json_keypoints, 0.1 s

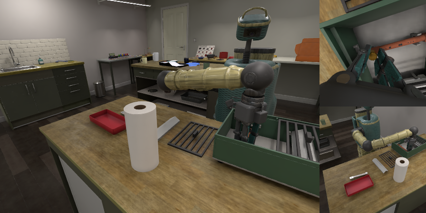R 714 194 101, 0 0 -100, -89 46 0, 21. Camera 1271 288 453, -69 -60 -39, -64 76 -4
{"arm": {"points": [714.2, 193.6, 220.6, 732.6, 184.2, 100.6, 695.9, 203.3, 100.6]}}

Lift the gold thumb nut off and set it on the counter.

{"arm": {"points": [715.1, 193.4, 244.4, 724.3, 189.3, 124.4, 706.6, 198.5, 124.4]}}
